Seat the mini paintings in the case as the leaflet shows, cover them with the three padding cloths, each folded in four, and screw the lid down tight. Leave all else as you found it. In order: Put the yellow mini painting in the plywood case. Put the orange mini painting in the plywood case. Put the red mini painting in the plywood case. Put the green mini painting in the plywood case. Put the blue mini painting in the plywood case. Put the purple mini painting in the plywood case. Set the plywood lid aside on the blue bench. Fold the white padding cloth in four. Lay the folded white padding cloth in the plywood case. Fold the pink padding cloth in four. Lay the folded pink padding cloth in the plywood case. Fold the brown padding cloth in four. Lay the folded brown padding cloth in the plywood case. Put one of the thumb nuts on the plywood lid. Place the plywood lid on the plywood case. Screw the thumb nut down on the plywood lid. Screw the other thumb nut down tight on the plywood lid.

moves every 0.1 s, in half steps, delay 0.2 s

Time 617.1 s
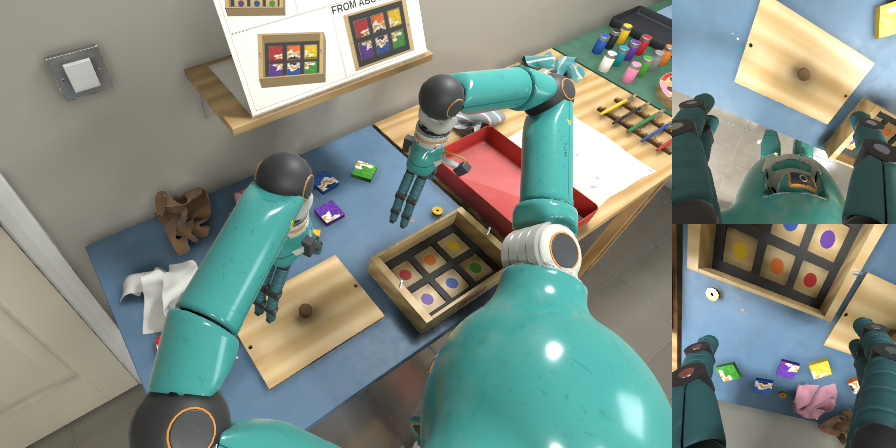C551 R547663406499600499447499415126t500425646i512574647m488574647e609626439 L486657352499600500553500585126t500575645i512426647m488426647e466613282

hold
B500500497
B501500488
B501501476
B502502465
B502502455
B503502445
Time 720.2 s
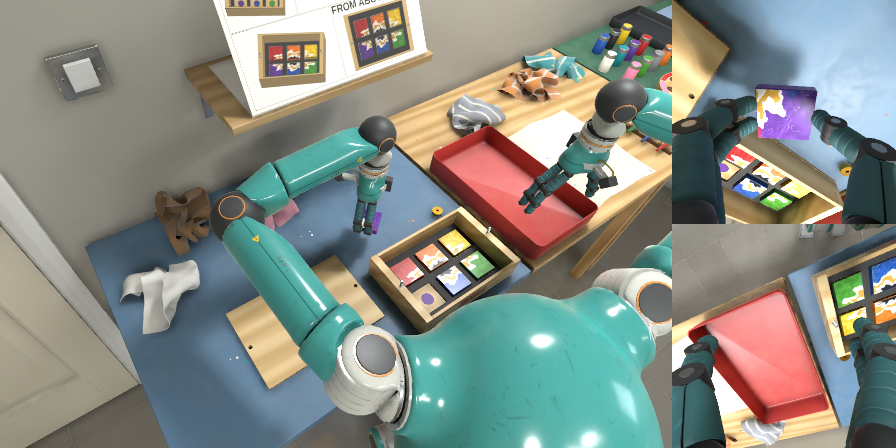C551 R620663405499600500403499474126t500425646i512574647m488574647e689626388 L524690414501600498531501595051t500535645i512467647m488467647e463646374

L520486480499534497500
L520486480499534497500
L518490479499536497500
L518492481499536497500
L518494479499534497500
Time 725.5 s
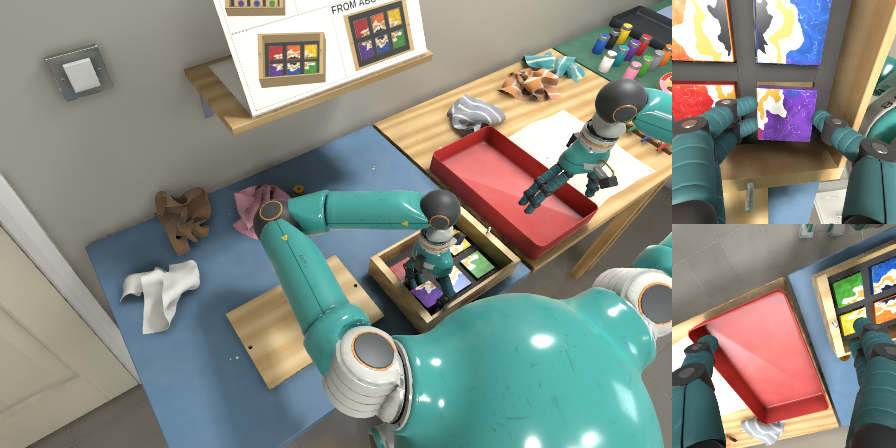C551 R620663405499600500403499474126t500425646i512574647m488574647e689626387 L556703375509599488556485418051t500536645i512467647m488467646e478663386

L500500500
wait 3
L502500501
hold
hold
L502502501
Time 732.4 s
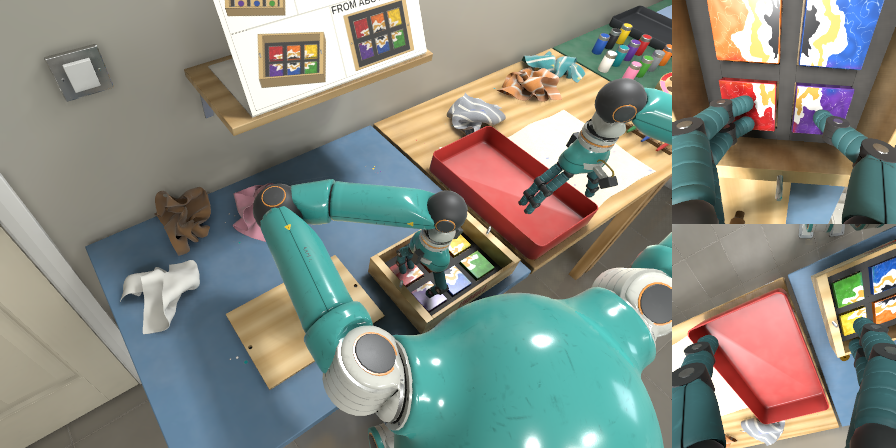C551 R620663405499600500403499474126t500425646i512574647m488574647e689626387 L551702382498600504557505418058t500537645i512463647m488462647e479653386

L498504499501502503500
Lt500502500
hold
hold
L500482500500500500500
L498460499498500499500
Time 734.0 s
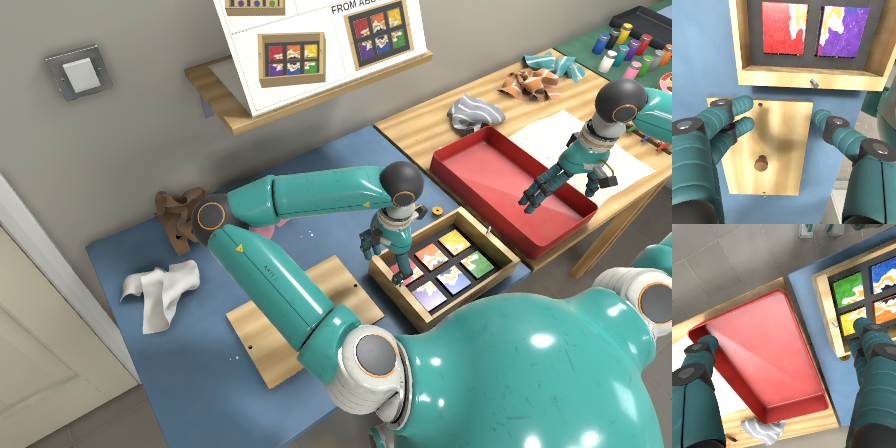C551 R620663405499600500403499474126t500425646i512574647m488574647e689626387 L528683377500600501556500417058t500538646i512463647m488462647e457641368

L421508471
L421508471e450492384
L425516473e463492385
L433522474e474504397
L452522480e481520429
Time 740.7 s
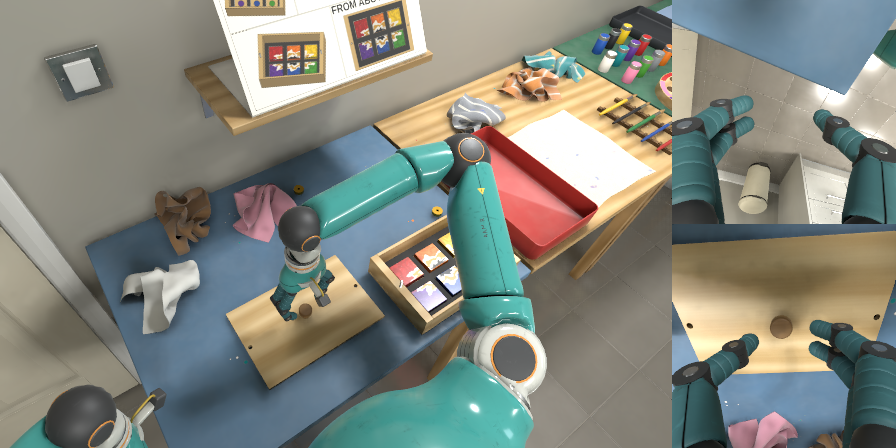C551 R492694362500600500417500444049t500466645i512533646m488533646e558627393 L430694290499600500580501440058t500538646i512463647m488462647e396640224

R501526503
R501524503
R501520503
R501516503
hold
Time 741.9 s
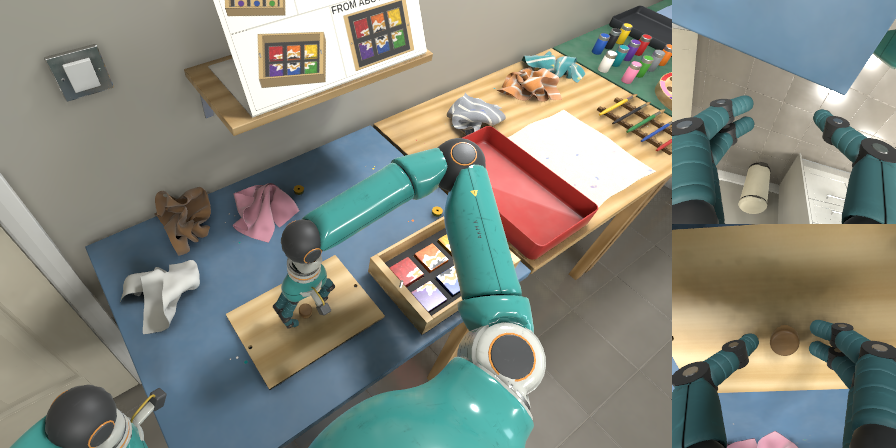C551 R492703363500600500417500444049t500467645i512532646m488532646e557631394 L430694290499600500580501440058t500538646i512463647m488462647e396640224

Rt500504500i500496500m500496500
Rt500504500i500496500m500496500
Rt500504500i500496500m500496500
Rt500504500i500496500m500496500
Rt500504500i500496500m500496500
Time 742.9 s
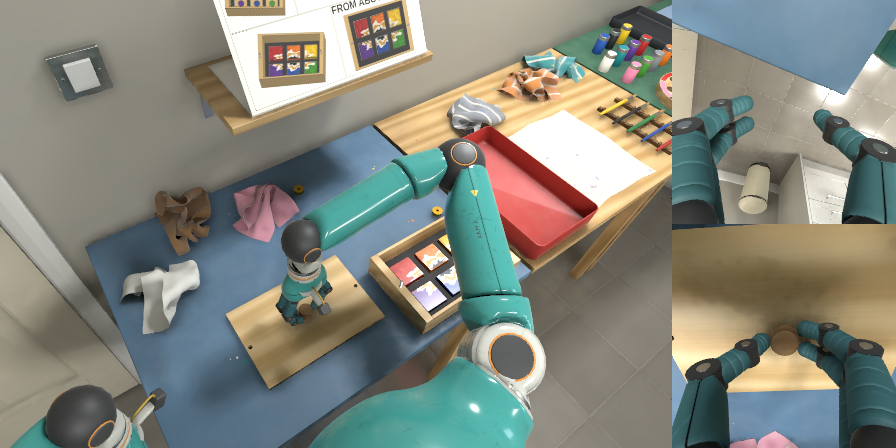C551 R492703363500600500417500444025t500479645i512520646m488520646e557631394 L430694290499600500580501440058t500538646i512463647m488462647e396640224

Ri500501500m500499500
Rt500507498i500497499m500497499
Rt500514495i500492497m500492497
Rt500516494i500490496m500490496
Rt500514495i500490496
Rt500514495i500489496m500490496
hold
Rt500514495
R500500500i500489496m500490496
Rt500515494i500488496m500489496
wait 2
R500484500
R499468504
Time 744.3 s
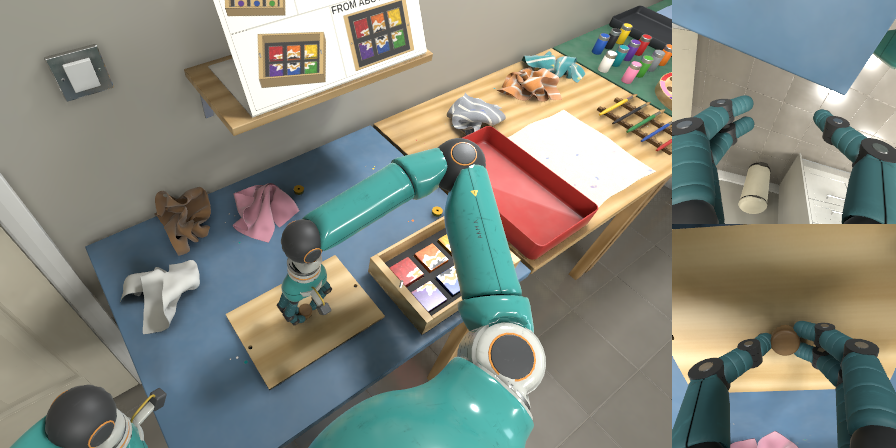C551 R492703363500600500417500444018t500481645i512517646m488516645e557631394 L430694290499600500580501440058t500538646i512463647m488462647e396640224

R490458516
R483458530
R475468544
R472480554e490500498
R473490558e490500498
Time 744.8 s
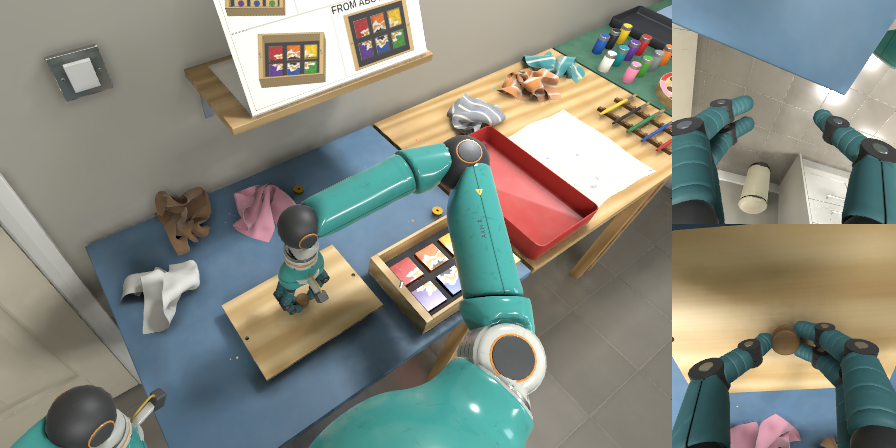C551 R490695367500600500417500444018t500482645i512517646m488516645e558629394 L430694290499600500580501440058t500538646i512463647m488462647e396640224

R473494558500500500500e487504500
R476496559e487508502
R479498563e489510502
R486498563e493508502
R495498562
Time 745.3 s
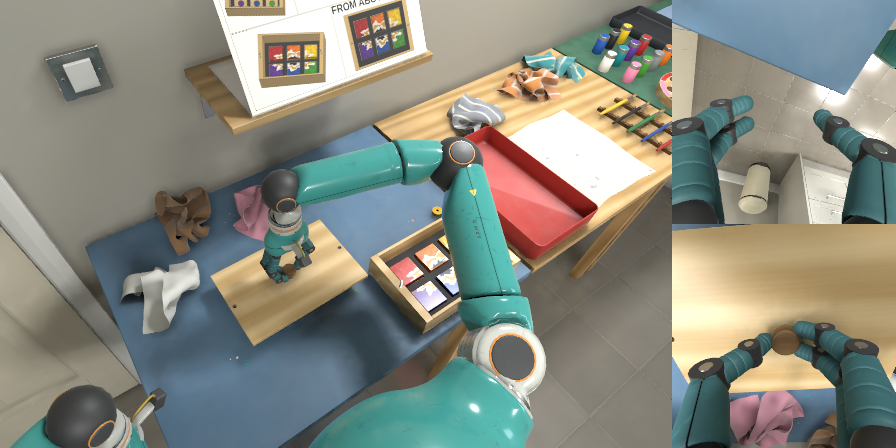C551 R483692383500600499417500444018t500482645i512517646m488516645e555630394 L430693290499600500580501440058t500538646i512463647m488462647e396640224

R510498561
R528498559
R539498552
R544498548
R546498549e540498502
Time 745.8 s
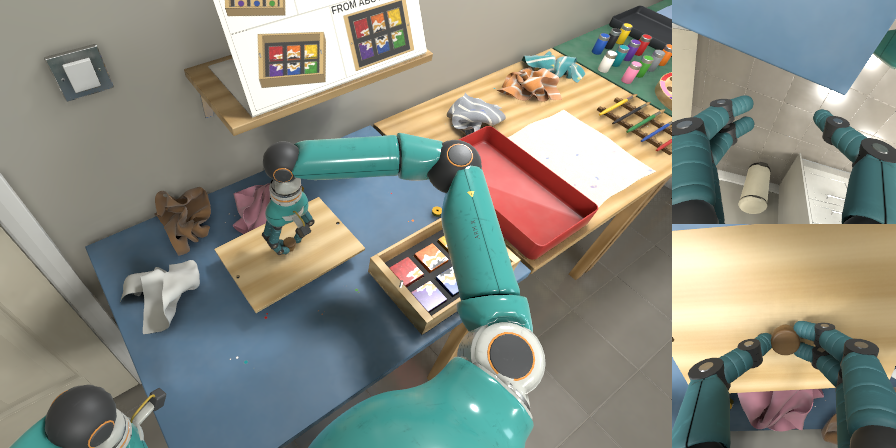C551 R484692400500600499417500444018t500482645i512517646m488516645e557632395 L430694290499600500580501440058t500538646i512463647m488462647e396640224

R547500547
R548498545
R548498545501500498500
R548498545
R547498547
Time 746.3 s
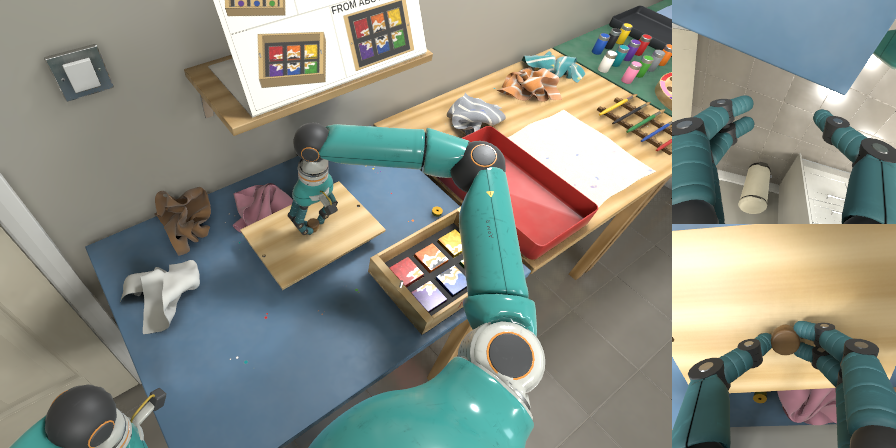C551 R497692413500600499417499444018t500482645i512517646m488516645e568634396 L430694290499600500580501440058t500538646i512463647m488462647e396640224

R548500545
R548500543e529498496
R548500543
R548500545
R550504544
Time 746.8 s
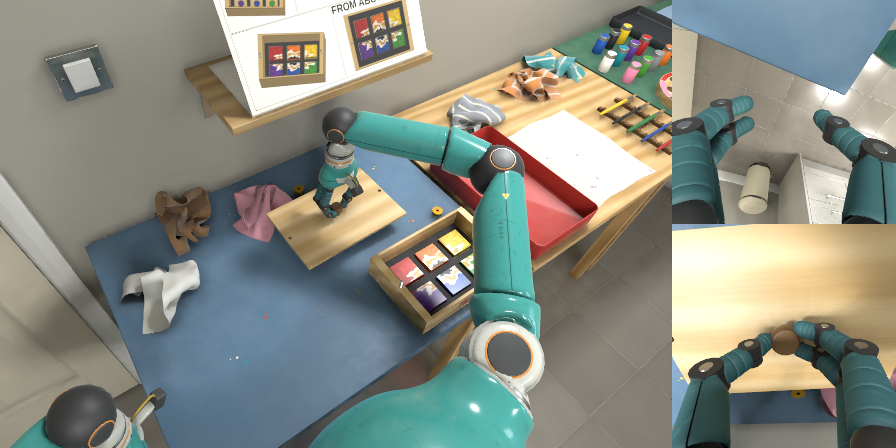C551 R510692425500600500417500444018t500482645i512517646m488516645e577635395 L430694290499600500580500440058t500538646i512463647m488462647e396640224

R550502544
R548502543
R548504543
R547506540
R543510539e509504499
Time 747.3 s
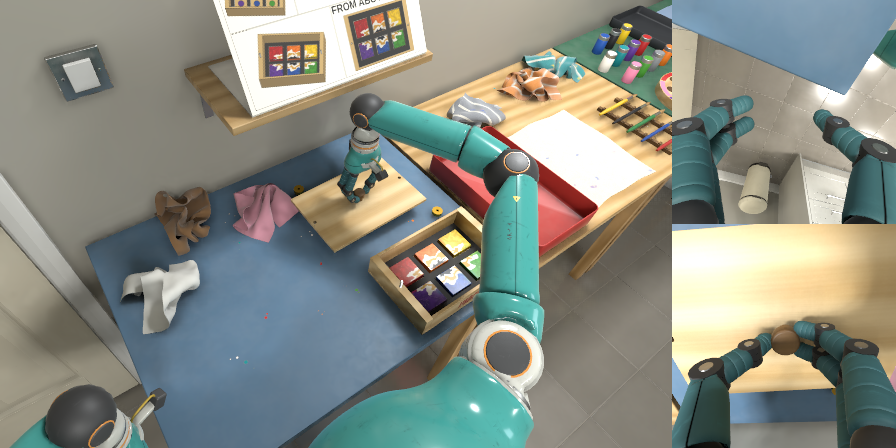C551 R524693437500600500417500444018t500482645i512517646m488516645e583637395 L430694290499600500580501440058t500538646i512463647m488462647e396640224

R533516531e504502499
R524522522
R516524514
R512522509
R505514504t500515494i500487495m500490497
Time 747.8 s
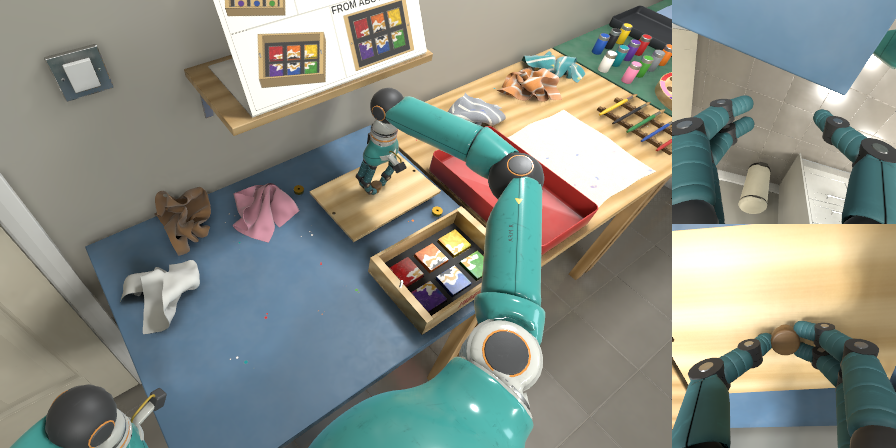C551 R534697447500600500417500444018t500482645i512517646m488516645e586639395 L430694290499600500580501440058t500538646i512463647m488462647e396640224

hold
R500498500
hold
hold
hold
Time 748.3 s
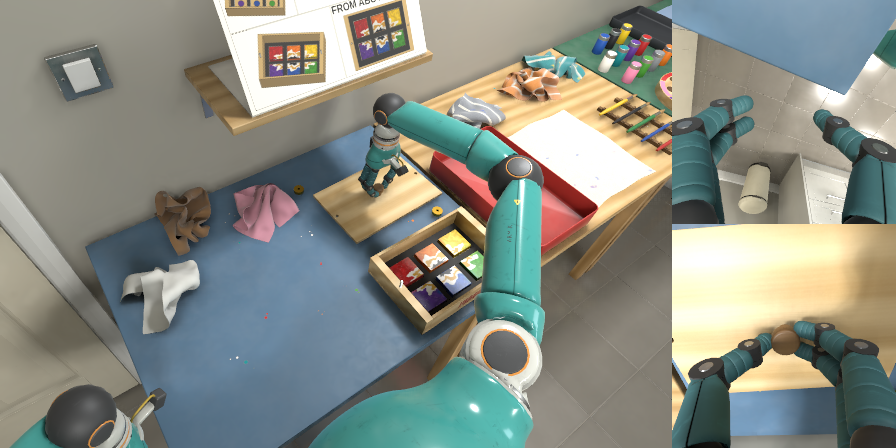C551 R535701448500600500417500444018t500482645i512517646m488516646e586640395 L430694290499600500580501440058t500538646i512463647m488462647e396640224

hold
R500502500
R500504500
R501506498
R501506498
R500506500
R500506500
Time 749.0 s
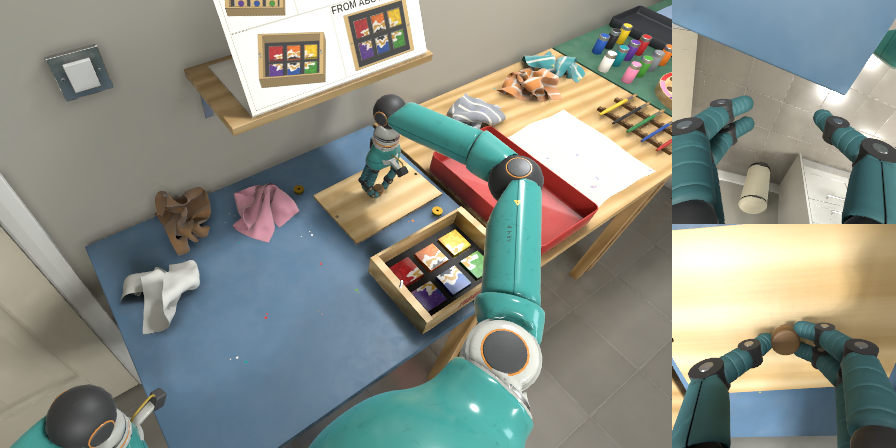C551 R536702448500600500417500444018t500482645i512517646m488516646e586641395 L430694290499600500580501440058t500538646i512463647m488462647e396640224

R501504498
R501504498
R501506498
R500498500
hold
hold
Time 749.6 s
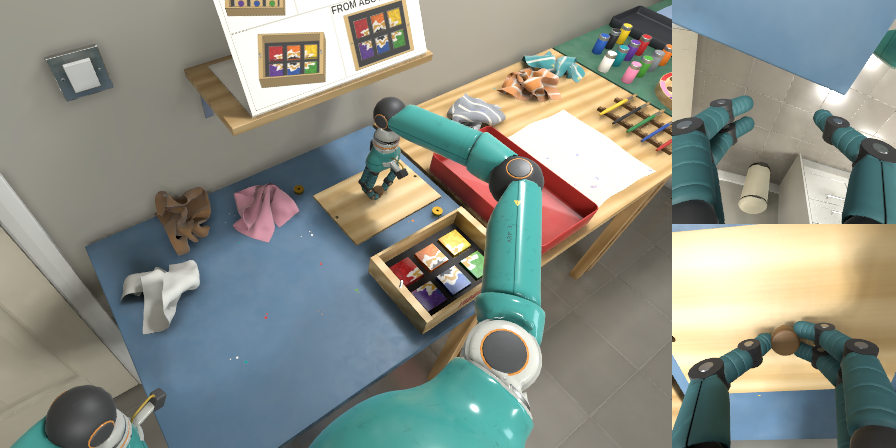C551 R536703448500600500417500444018t500482645i512517646m488516646e587641395 L430694290499600500580501440058t500538646i512463647m488462647e396640224

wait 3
R500500500t500509497i500493497m500495498
Rt500501500i500499500m500499500
Rt500499500i500501500m500501500
Rt500497500i500502500m500503500
Rt500497500i500504500m500504500
Rt500493500i500507500m500509500
Rt500491500i500511500m500511500
Rt500492500
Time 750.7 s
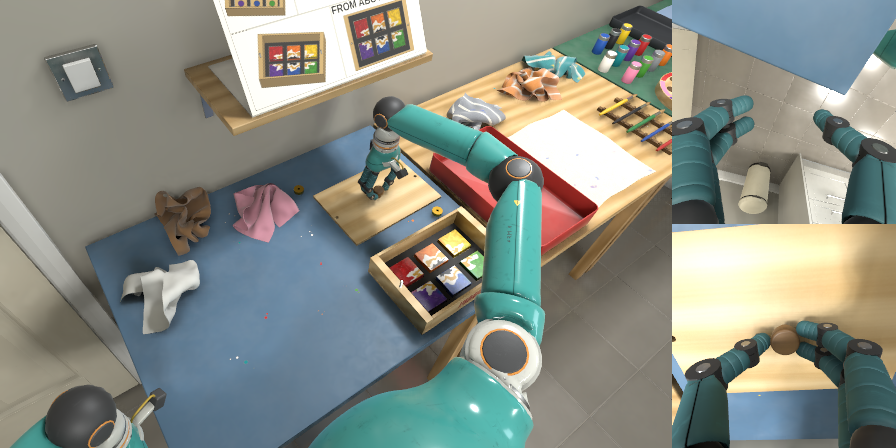C551 R536703448500600500417500444025t500478645i512521646m488520646e586641395 L430694290499600500580501440058t500538646i512463647m488462647e396640224

hold
hold
hold
Rm500501500
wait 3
L499500504501496498500
L496498511501488496500
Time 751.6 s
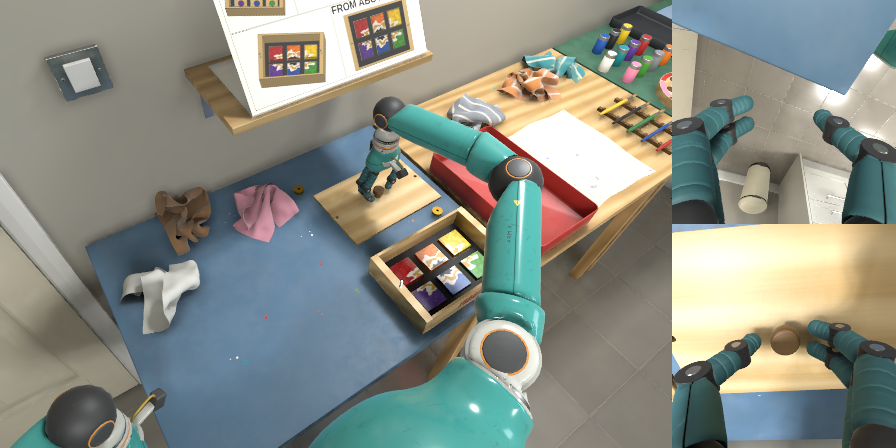C551 R536703448500600500417500444045t500469645i512531646m488530646e586641395 L430694290499600500580501440058t500538646i512463647m488462647e396640224

L493496521503478492500e492516510
L492496529503470491500e491514512
L489494536504464489500e489518517
R502500501 L487494546505456487500e487522525
L485496552502450484500e485526531
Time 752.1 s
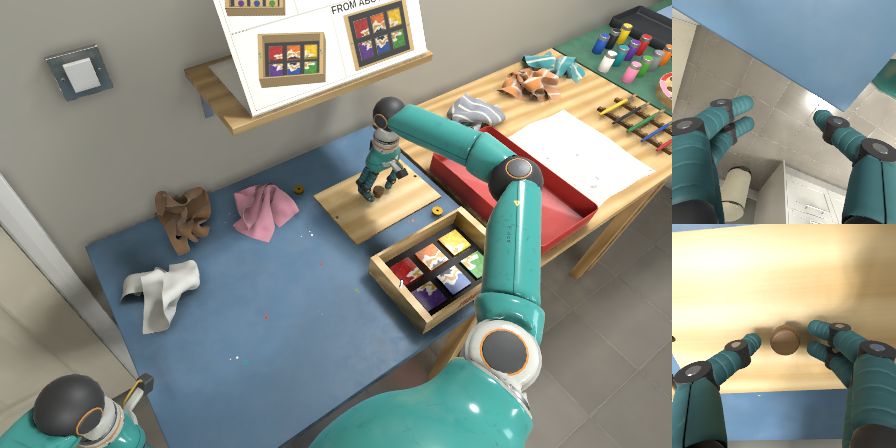C551 R536703448500600500417500444045t500469645i512531646m488530646e586641395 L429693296505600503590496457058t500538646i512463647m488462647e395643226

L483496558498446482500e484526539
L483496564496440482500e485526548
L486496569493438483500e488518557
L486498574489436483500e489514564
Re500500500 L489500577484434486500e491508571
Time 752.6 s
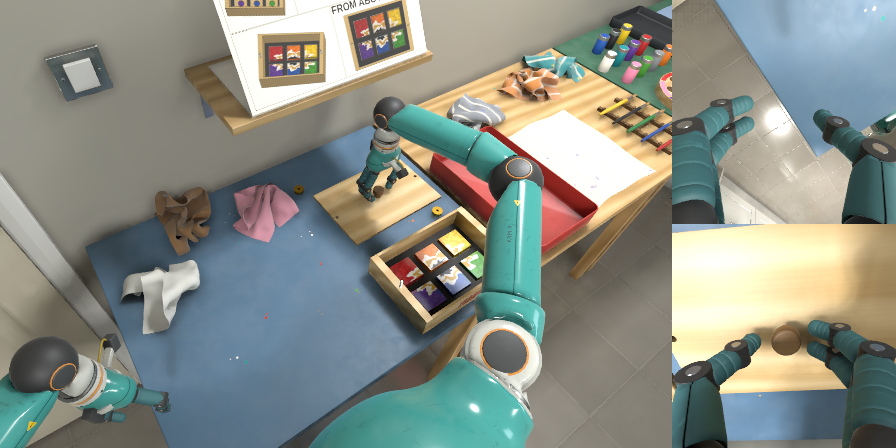C551 R536703448500600500417500444045t500469645i512531646m488530646e586641395 L424691312519598508598480507058t500538646i512463647m488462647e391650236

Re500498500 L491500578481434489500e496498575
Re500500500 L493500578481434493500e501490575
Re500500500 L494500576480434497500e506482577
Re500500500 L492498574478436501500e511474576
L490494569481438506500e516468572
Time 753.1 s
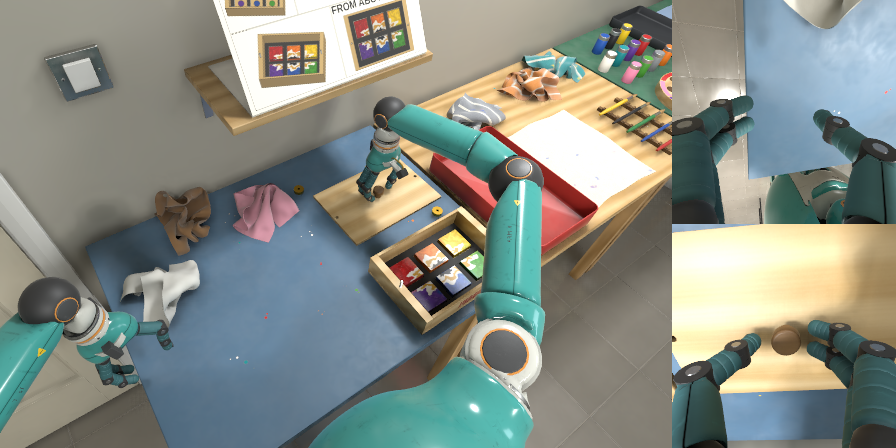C551 R536703448500600500417500444045t500469645i512531646m488530646e586641395 L422691333525597507571477566058t500538646i512463647m488462647e389651256

L489490564481438510500e520464567
L488486557484440514500e524456562
L486484550488446517500e526454552
L484482543492450516500e525460543
L484482537495456515500e525462537
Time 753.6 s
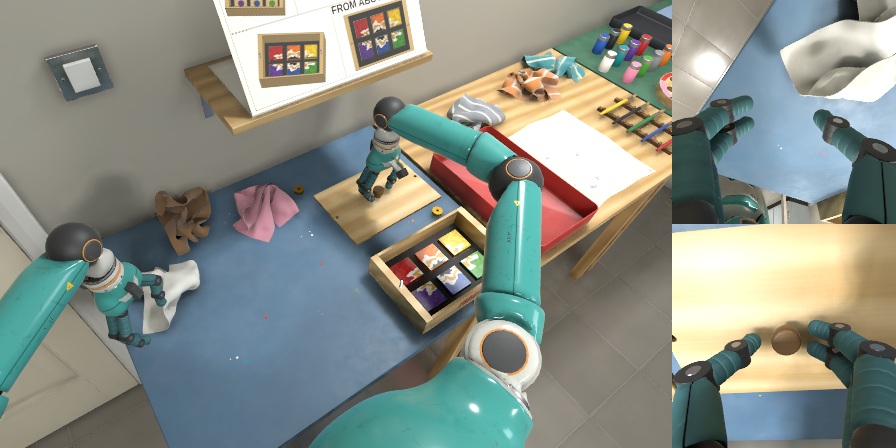C551 R536703448500600500417500444045t500469645i512531646m488530646e586641395 L418689351516599501522495597058t500538646i512463647m488462647e394642276

L487480531495462515500e523468530
L487480525497468514500e520474526
L489486517500478511500e515480518
L494490511500486506500e510486508
hold
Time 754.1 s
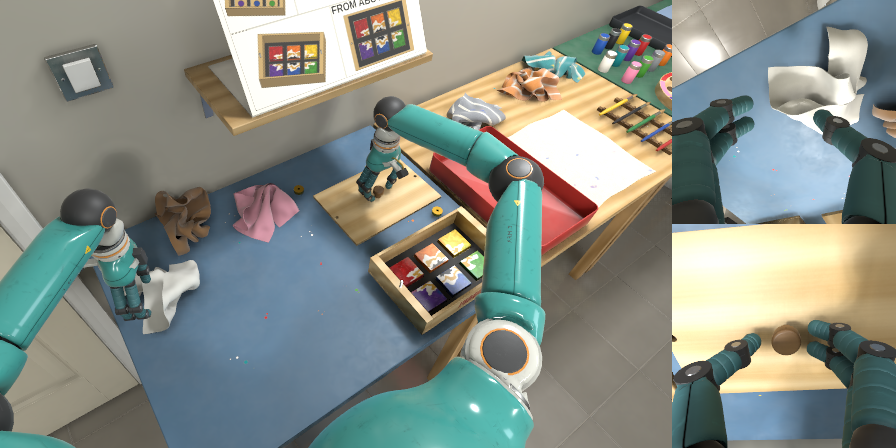C551 R536703448500600500417500444045t500469645i512531646m488530646e586641395 L414684360502600500485501599058t500538646i512463647m488462647e400632286

hold
L500500500
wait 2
R499480497 L500504500t500491500i500508500m500509500
R498460493 L500506500t500488500i500512500m500512500
R497448480500498500500 L500508500t500499500i500501500m500501500
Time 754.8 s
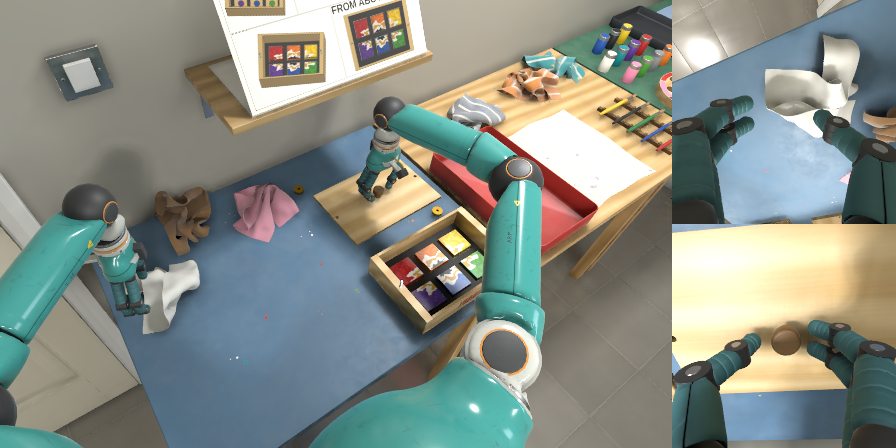C551 R536703448500600500417500444045t500469645i512531646m488530646e586641395 L413683360500600500481500598058t500538646i512463647m488462647e402631287

R495448462 L500510500t500495499i500504499m500504499
R488454445500496500500 L500510500t500497500i500504500m500504500
R484462433500492500500 L498510499t500495499i500503499m500504499
R480470427498492499500 L498510499502498501500t500494498i500505499m500505499
R475472427498492499500e512482490 L500512500t500499500i500502500m500502500
